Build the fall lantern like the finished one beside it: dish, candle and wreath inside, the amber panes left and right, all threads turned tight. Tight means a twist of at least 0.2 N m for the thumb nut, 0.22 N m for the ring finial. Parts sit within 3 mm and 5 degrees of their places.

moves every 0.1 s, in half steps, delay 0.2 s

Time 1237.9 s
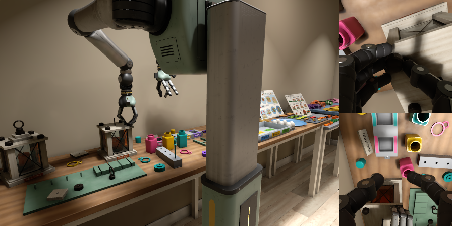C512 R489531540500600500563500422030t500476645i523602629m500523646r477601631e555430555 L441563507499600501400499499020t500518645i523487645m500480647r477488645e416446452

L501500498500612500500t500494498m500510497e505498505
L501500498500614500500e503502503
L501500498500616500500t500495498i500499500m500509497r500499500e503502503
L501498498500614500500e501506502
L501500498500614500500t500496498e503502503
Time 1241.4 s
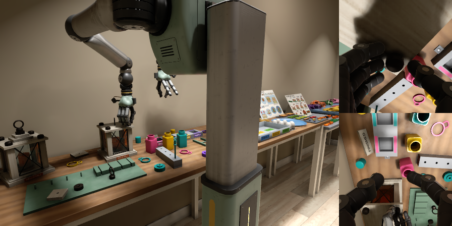C512 R489531541500600500563500422030t500476645i523602629m500523646r477601631e555430555 L441562507500600501516499599030t500525645i523477646m500477646r477478647e411457448

L501498498500388500500e499526498
L501498498500388500500
L501498498500388500500e502510501
L501500496500388500500e502504501
L501498498500388500500e503496505
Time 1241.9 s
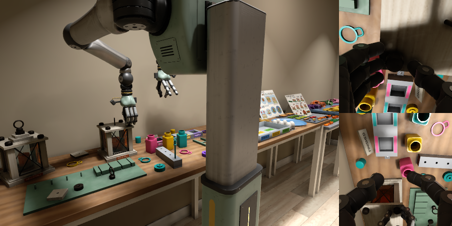C512 R489531541500600500563500422030t500476645i523602629m500523646r477601631e555430555 L441562508499600501423499564030t500525645i523477646m500477646r477477647e411463447

L501500498500388500500
L501498498502388499500e501498504
L501498496502388499500
L499496498500388500500e503496505
L499500496500388500500e503502503
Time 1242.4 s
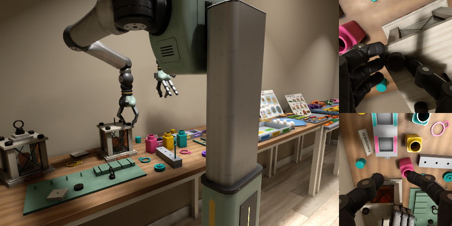C512 R488531541500600500563500422030t500476645i523602629m500523646r477601631e555430555 L441563508499600501406500466030t500525645i523477646m500477646r477477647e410463446

L499498498500388500500e503496505
L503500495500388500500e502504501
L501496498500388500500e503498503
L501498496502388499500e501506502
L499498498502388499500
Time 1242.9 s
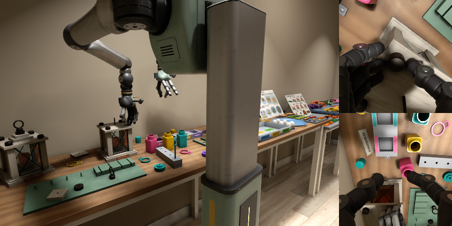C512 R488531541500600500563500422030t500476645i523602629m500523646r477601631e555430555 L441563507499600500481500402030t500525645i523477646m500477646r477477647e411463447

L501500498500394500500
L499500496500432500500
hold
hold
hold
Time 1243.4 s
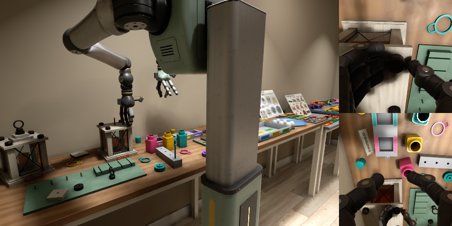C512 R488531541500600500563500422030t500476645i523602629m500523646r477601631e555430555 L441563507500600501559501419030t500525645i523477646m500477646r477477647e410467445

L501500498500500500500
Lt500497499i500501500m500501500r500502500
Lt500494499i500504500m500505500r500505500
hold
Lt500495500i500504500m500505500r500505500
Lt500501500i500504500m500505500r500504500
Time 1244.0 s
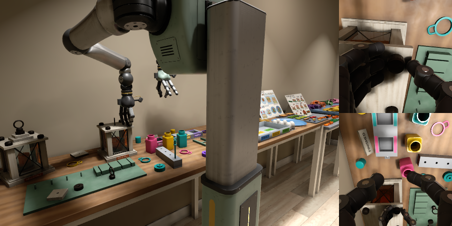C512 R488531541500600500563500422030t500476645i523602629m500523646r477601631e555430555 L441563507500600501559501419025t500522645i523479646m500479647r477480647e410467445

Lt500499500i500499500m500501500r500501500
L499498498t500488495i500505498m500506497r500505498
Lt500476489i500510496m500512495r500510495
L499498496500508500500t500471486i500514495m500515494r500513495
L499498496500548500500t500474487i500510496m500516494e502480506
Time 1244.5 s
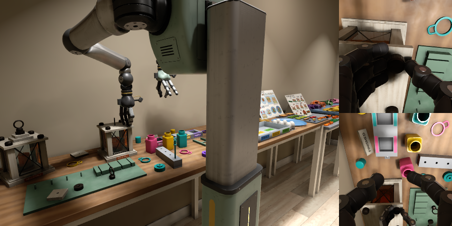C512 R489531541500600500563500422030t500476645i523602629m500523646r477601631e555430555 L441563507500600501559501419020t500519644i523485645m500482646r477487645e410467445

L498498499501592502500t500478489i500506498m500519493
L496500501502616501500t500482492i500502500m500521493r500502500
L497500503502622499500t500485494i500499501m500520493r500499501
L497500503500618500500t500487495i500498502m500519494e508470514
L499500504500620500500t500488495i500497501m500518494r500497501
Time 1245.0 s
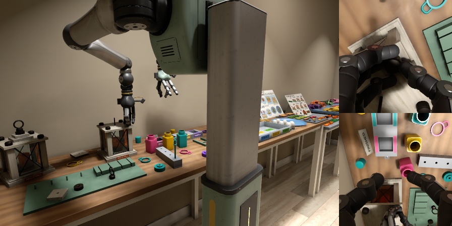C512 R488531540500600500563500422030t500476645i523602629m500523646r477601631e555430555 L441563506499600501484501401017t500514642i523495642m500479647r477496642e410462447

Re498502501 L499500504500622500500t500490496i500497501m500516495r500497501e512464515
L501500504500620500500t500491497i500497501r500497501
L502500501500620500500t500492497i500497501r500497501
L502500501502620499500r500498501e514470513
L502500501499622498500m500515495
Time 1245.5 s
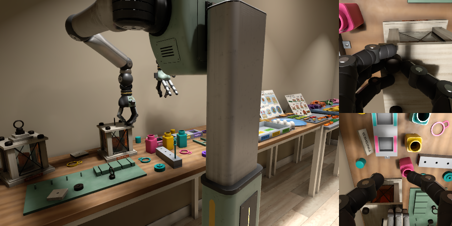C512 R488531540500600500563500422030t500476645i523602629m500523646r477601631e555430555 L440563507499600500405499470018t500515643i523491643m500479647r477493643e413453450

L502502501500622500500e522466519
L504502501500622500500
L504500499500620500500
L504500499499616498500e525470518
L504500499499616498500e520476513
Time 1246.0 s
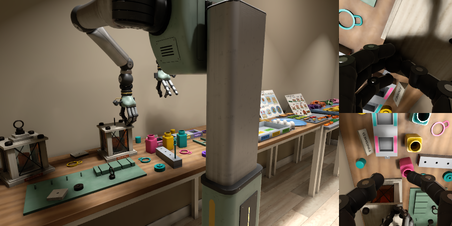C512 R489531540500600500563500422030t500476645i523602629m500523646r477601631e555430555 L440563508499600501430499572018t500515643i523490644m500479647r477492644e418443454

L503500497500614500500e513490509
L503500497500614500500e505500505
L503502495500614500500e498508501
L503502495500614500500e501504502
L503500495500612500500e503502503
